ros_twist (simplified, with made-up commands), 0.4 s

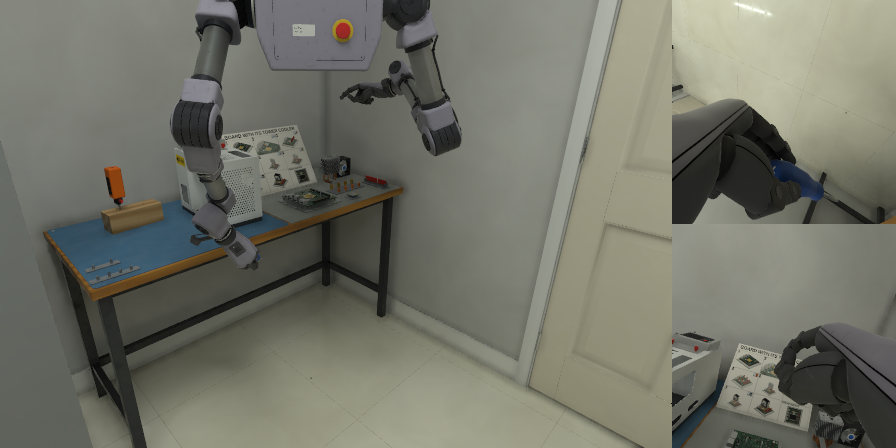R 418 -141 1166, 13 60 -79, 75 46 47, 0, tips 33 78 95, 26 110 121, 5 40 64, -11 38 58, -27 36 55. L 74 224 750, 85 -20 -48, 51 52 69, 18, tips 14 -28 124, 22 -59 125, 5 -63 125, -12 -43 56, -28 -40 51. Base. Camera -1115 46 1353, 92 -8 -38, -8 -100 1

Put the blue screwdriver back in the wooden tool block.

right_twist: {linear: {x: 0.000, y: 0.000, z: 0.000}, angular: {x: 0.00, y: 0.00, z: 0.00}}
right_gripper: {position: 0.000}
right_thumb: {thumb_x: 0.000, thumb_y: 0.000, thumb_z: 0.000}
right_index: {index_x: 0.000, index_y: 0.000, index_z: 0.000}
right_middle: {middle_x: 0.000, middle_y: 0.000, middle_z: 0.000}
right_ring: {ring_x: 0.000, ring_y: 0.000, ring_z: 0.000}
right_little: {little_x: 0.000, little_y: 0.000, little_z: 0.000}
left_twist: {linear: {x: 0.007, y: 0.041, z: 0.058}, angular: {x: 0.12, y: -0.15, z: -0.55}}
left_gripper: {position: 0.003}
left_thumb: {thumb_x: 0.003, thumb_y: 0.002, thumb_z: 0.000}
left_index: {index_x: 0.000, index_y: 0.000, index_z: 0.000}
left_middle: {middle_x: 0.000, middle_y: 0.000, middle_z: 0.000}
left_ring: {ring_x: 0.000, ring_y: 0.000, ring_z: 0.000}
left_little: {little_x: 0.000, little_y: 0.000, little_z: 0.000}
cmd_vel: {linear: {x: 0.000, y: 0.001}, angular: {z: 0.000}}
